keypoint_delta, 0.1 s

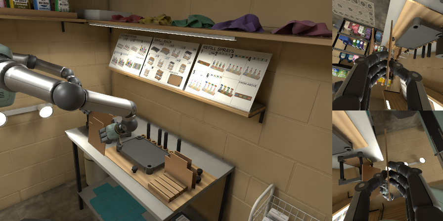R -288 581 1043, -63 59 51, -71 -16 -69, 0, tips 0 -8 145, 23 9 146, 0 8 146, -23 8 146. L -447 547 1309, 59 57 -57, 60 17 78, 0, tips 0 10 144, 23 -7 146, 0 -6 147, -23 -6 146. Base. Camera 1619, 2 37 93, 100 -6 0

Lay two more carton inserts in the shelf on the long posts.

R501501500500499500500499500t500510496i500492497m500486493r500491496 L501500500500501500500501500t500490496i500509496m500513494r500509495 B492519502
